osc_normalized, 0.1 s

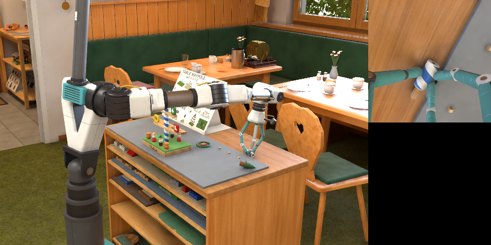R 708 -342 781, -20 6 -98, -94 28 21, 17, tips 0 -20 198, 8 9 196, -9 9 197. Base. Camera -987 -1546 1628, 68 66 -32, 69 -72 0

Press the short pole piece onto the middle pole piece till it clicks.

[-0.061, 0.019, 0.039, 0.018, -0.038, 0.146, 0.98, 0.000, 0.000, 0.000, 0.000, 0.000, 0.000, 0.000, 0.000, 0.000, 0.000, 0.000, 0.000]
